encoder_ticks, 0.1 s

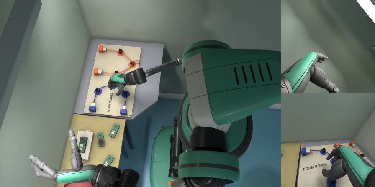R joints -8 37 -17 124 2 -68 81, 431 -222 97, 25 30 -92, 80 -60 1, 20, tips 15 23 125, 16 71 126, 6 44 74, -10 41 66, -21 39 60. L joints 57 36 2 129 42 -85 110, 461 217 702, 65 -76 2, -76 -65 0, 96, tips 15 12 123, 21 -106 124, 4 -106 125, -13 -107 122, -28 -104 102. Torso joints 375. Base. Camera 181 371 1440, 8 -40 -91, -99 -9 -4
1960,2474,1853,3455,2071,1276,2969,20,15,23,125,16,71,126,6,44,74,-10,41,66,-21,39,60,2695,2459,2076,3512,2526,1084,3299,96,15,12,123,21,-106,124,4,-106,125,-13,-107,122,-28,-104,102,375,0,0,2048

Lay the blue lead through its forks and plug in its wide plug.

1881,2465,1878,3519,1989,1214,3061,19,14,23,125,15,72,126,6,43,74,-10,41,66,-20,39,59,2692,2458,2077,3513,2525,1085,3299,96,15,12,123,21,-106,124,4,-106,125,-13,-107,122,-28,-104,102,376,0,0,2048
